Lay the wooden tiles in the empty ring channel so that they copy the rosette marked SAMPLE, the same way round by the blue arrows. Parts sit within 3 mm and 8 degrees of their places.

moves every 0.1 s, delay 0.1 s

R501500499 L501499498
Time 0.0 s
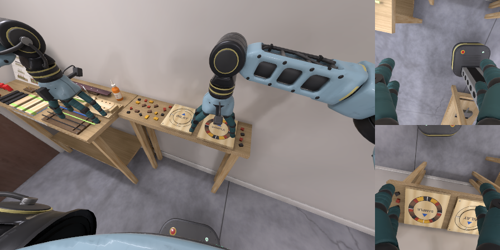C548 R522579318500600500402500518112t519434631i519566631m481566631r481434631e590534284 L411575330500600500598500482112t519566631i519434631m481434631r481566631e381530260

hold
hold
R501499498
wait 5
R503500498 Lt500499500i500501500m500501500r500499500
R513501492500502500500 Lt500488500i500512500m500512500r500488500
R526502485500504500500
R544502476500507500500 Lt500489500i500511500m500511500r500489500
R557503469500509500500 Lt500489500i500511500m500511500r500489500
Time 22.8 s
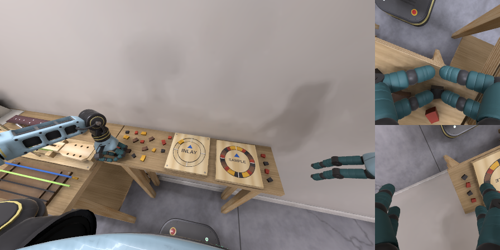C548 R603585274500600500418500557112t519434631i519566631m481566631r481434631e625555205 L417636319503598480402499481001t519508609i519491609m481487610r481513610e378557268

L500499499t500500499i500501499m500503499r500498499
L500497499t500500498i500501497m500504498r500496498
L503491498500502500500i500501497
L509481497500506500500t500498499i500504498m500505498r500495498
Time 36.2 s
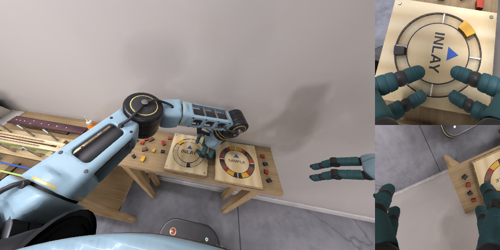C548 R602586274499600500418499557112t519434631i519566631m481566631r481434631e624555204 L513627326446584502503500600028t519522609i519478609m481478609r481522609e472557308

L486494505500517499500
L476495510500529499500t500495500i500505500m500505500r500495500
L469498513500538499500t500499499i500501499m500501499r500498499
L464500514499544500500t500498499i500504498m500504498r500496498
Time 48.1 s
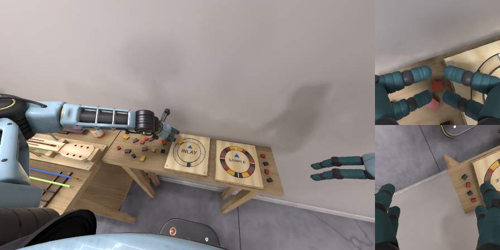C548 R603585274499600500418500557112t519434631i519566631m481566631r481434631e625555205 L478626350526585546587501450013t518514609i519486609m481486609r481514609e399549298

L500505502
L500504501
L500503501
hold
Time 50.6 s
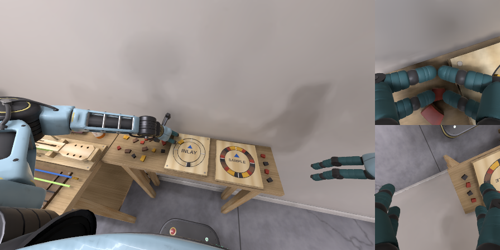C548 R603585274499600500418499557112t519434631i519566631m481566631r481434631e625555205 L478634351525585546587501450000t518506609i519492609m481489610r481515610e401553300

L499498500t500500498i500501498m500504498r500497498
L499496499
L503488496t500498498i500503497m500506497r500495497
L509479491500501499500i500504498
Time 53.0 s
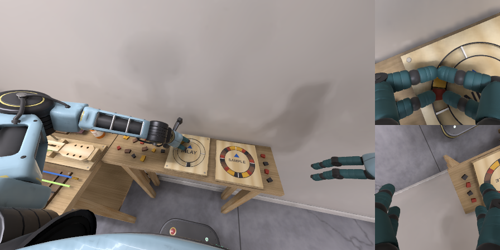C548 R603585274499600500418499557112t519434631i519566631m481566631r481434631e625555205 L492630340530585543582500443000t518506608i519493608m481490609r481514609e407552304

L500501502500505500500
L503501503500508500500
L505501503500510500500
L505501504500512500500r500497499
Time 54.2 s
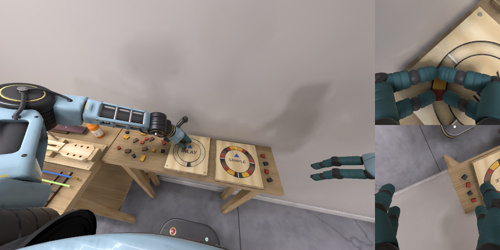C548 R603585274500600500418499557112t519434631i519566631m481566631r481434631e625555205 L498631343543585529555500417000t518506608i519493608m481490609r481514609e410548306

L504500502
hold
L501500500501502500500
L500501499501501500500
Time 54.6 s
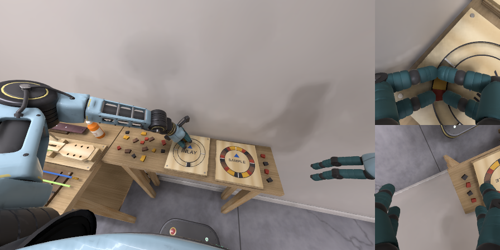C548 R603585274499600500418499557112t519434631i519566631m481566631r481434631e625555205 L499631344545585526549500413000t518506608i519493608m481490609r481514609e411547306

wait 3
L499500500t500501500i500500499m500502499
L499499499t500504500i500497500m500499499r500499499
L499497499t500507501i500493501m500496500r500501500
L499493499500499500500t500507501i500493501m500495500
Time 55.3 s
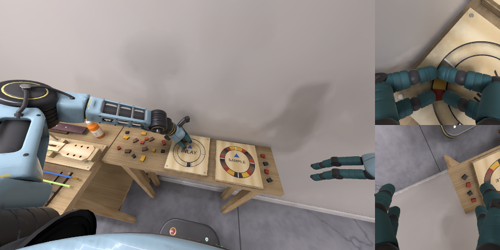C548 R603585274499600500418499557112t519434631i519566631m481566631r481434631e625555205 L499631344545585526549500413001t518509608i519492608m481490609r481514609e411547306

L497486499499497501500
L493481497499493502500i500497500
L486484494497486504500
L480491492495478506500
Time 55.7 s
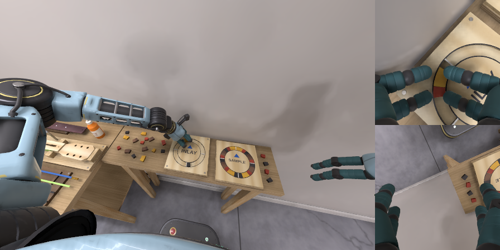C548 R603585274499600500418499557112t519434631i519566631m481566631r481434631e625555204 L498626343543586527553500416013t518515609i519485609m481485609r481515609e409544305

L473497490493471508500e497493497
L468501489491465508500e499493498
L464504488490462508500
L463506487489461508500
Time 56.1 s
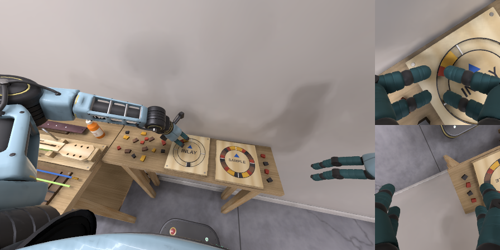C548 R603585274499600500418499557112t519434631i519566631m481566631r481434631e625555205 L488625340525592531579499439014t518515609i519485609m481485609r481515609e407542303

L463510486488462507500
L466512486488465505500
L472512488490472503500
L478510491493479502500
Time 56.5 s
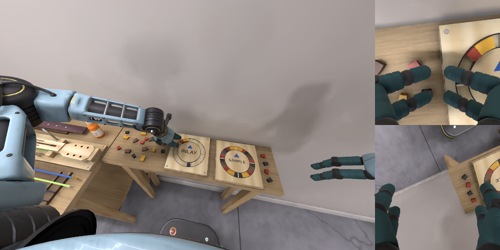C548 R603585274499600500418499557112t519434631i519566631m481566631r481434631e625555205 L476629336506597525598499478014t518515609i519485609m481485609r481515609e405543302

L487506494496487502500
hold
hold
L499500499
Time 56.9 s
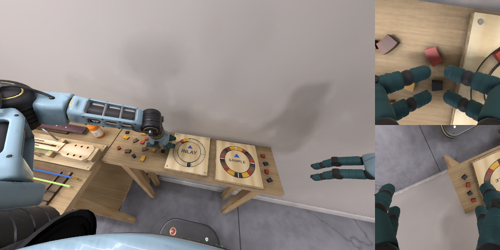C548 R603585274499600500418499557112t519434631i519566631m481566631r481434631e625555205 L471631334501598521600500493014t518515609i519485609m481485609r481515609e405544302

hold
hold
L499508499
L499515498
L499517498
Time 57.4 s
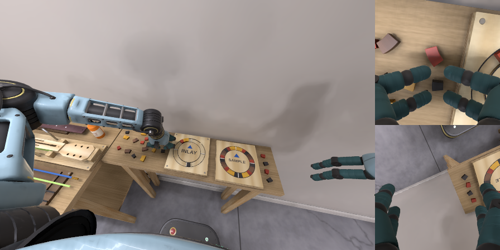C548 R603585274499600500418499557112t519434631i519566631m481566631r481434631e625555205 L471632334501598521600501493014t518515609i519485609m481485609r481515609e405545303

L499513499
L499507499
hold
hold
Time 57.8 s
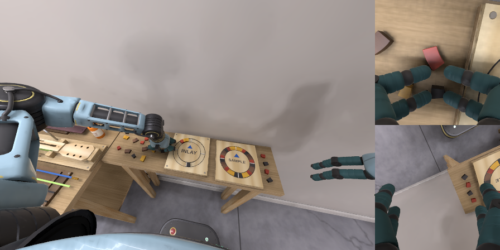C548 R603585274499600500418499557112t519434631i519566631m481566631r481434631e625555205 L471636334501598521600501493014t518515609i519485609m481485609r481515609e406547303

hold
Lt500495500i500505500m500505500r500495500
hold
Lt500495500i500505500m500505500
Lt500495500i500505500m500499500r500501500
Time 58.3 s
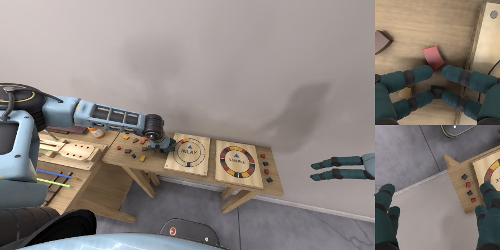C548 R603585274499600500418499557112t519434631i519566631m481566631r481434631e625555205 L471636334501598521600501493006t518511609i519489609m481488609r481513609e406547303

Lt500495500i500505500
Lt500495500i500505500
Lt500500499i500501499m500502499r500498499
L499498499t500500498i500501498m500504499r500497499
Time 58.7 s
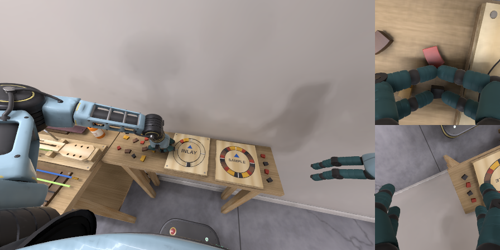C548 R603585274499600500418499557112t519434631i519566631m481566631r481434631e625555205 L471636334501598521600501493000t519506610i519493610m481487609r481513609e406547303

L502491499
L508481498t500497498i500503497m500505498r500495498
L518476497500499500500t500498500i500502499m500504499r500496499
L531477496500498500500
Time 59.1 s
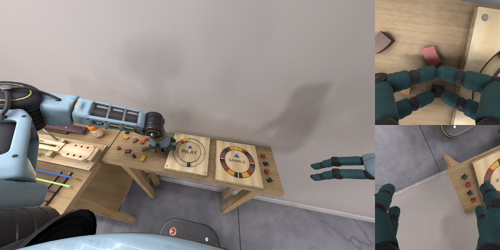C548 R603585274500600500418500557112t519434631i519566631m481566631r481434631e625555205 L474631333501598521600501494000t519506608i519493608m481488609r481512609e407545303

L536486495
L535497495500498500500t500499499
L526504496
L514504497500499499500
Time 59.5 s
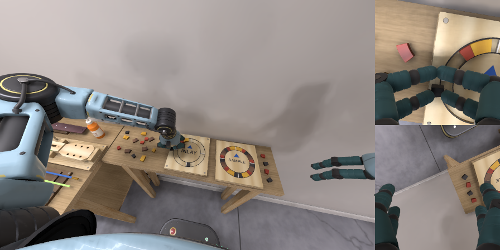C548 R603585274499600500418500557112t519434631i519566631m481566631r481434631e625555205 L485629332500598521600501496000t519506609i519493609m481488610r481512610e416544308

Lm500503497
hold
hold
hold
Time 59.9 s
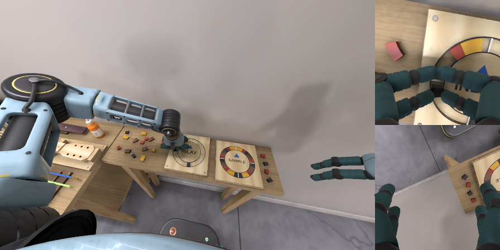C548 R603585274500600500418499557112t519434631i519566631m481566631r481434631e625555205 L487629332500598521600501496000t519506609i519493609m481488610r481512610e418545309

hold
L498501499
L497502499
L497504498
L498505499
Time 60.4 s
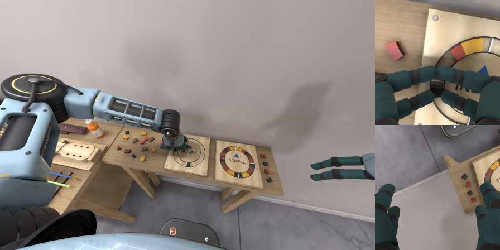C548 R603585274499600500418499557112t519434631i519566631m481566631r481434631e625555205 L486630332500598521600500496000t519506609i519493609m481488609r481512610e417545309

L499505499
L499505499
L500503499
L501502499500501500500
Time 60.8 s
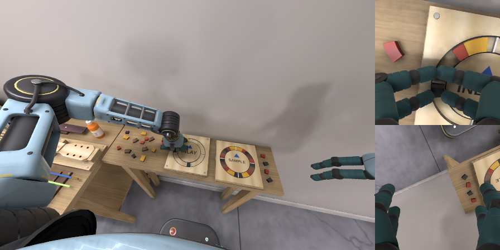C548 R603585274499600500418499557112t519434631i519566631m481566631r481434631e625555205 L486632332500598521600500496000t519506609i519493609m481488609r481513610e417546309

L500502499r500496497
L498502500500502500500i500501499m500503499
L498501501500503500500
L499501502500504500500t500500499
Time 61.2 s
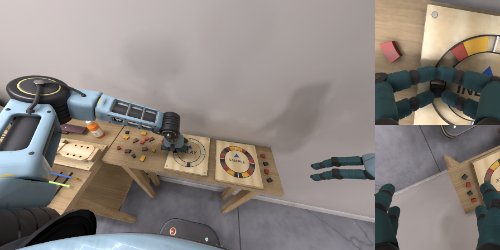C548 R603585274499600500418499557112t519434631i519566631m481566631r481434631e625555205 L487632332501598521600501495000t519506609i519493609m481488609r481513610e418546309

hold
L499501501t500499499i500502499
hold
hold
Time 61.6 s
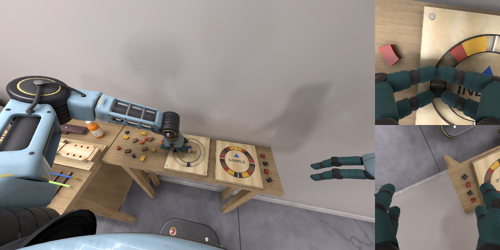C548 R603585274499600500418499557112t519434631i519566631m481566631r481434631e625555205 L487633332501598520600501492000t519506608i519493608m481488609r481512609e418546310

Lt500501500i500500499m500502498r500498498
L499499500t500507501i500494500m500497499r500502499
L499497500t500511501i500488501m500492500r500508500
L498493500t500514500i500486501m500490500r500509500
L492485501501496500500t500510500
L484480503502492500500r500504500
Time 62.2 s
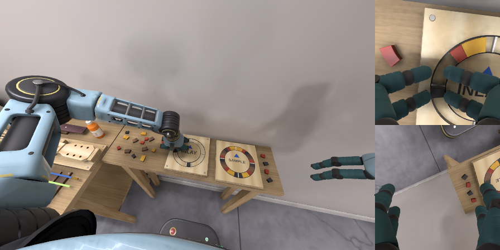C548 R603585274499600500418499557112t519434631i519566631m481566631r481434631e625555204 L486631332501598521600501492021t519518609i519482609m481481609r481519609e417545309

L469483507502484500500e478490488
L454490512503477500500
L438496517504469501500
L427498520505463501500
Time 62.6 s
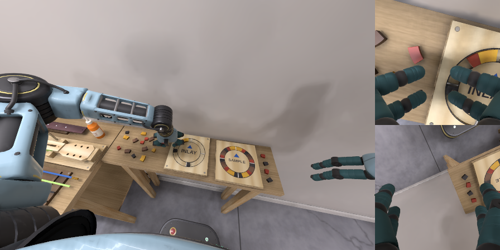C548 R603585274499600500418499557112t519434631i519566631m481566631r481434631e625555205 L475626336497597523599500512028t519522609i519478609m481478609r481522609e407543303

L421499520505460502500
L420499519505458503500
L420499518505458504500
L421499519505458505500
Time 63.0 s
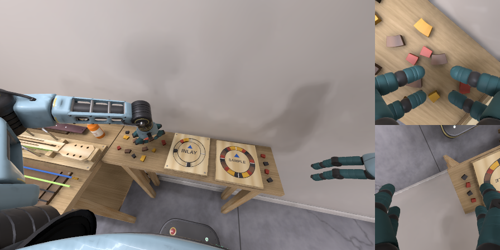C548 R603585274499600500418499557112t519434631i519566631m481566631r481434631e625555205 L445625344482595524579499561028t519522609i519478609m481478609r481522609e394546293

L424502517504460506500
L431507515503463506500
L444510512502470505500
L458511509502477504500
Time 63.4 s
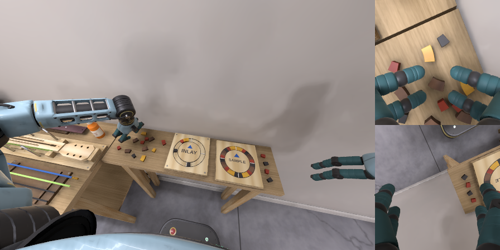C548 R603585274499600500418499557112t519434631i519566631m481566631r481434631e625555205 L423627349469594517548500587028t519522609i519478609m481478609r481522609e390548289

L475508505501486502500
hold
hold
L499500499
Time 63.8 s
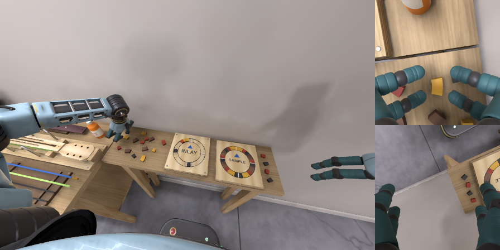C548 R603585274500600500418500557112t519434631i519566631m481566631r481434631e625555205 L415629351465593512534500594028t519522609i519478609m481478609r481522609e390549289

hold
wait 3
L501499499
hold
hold
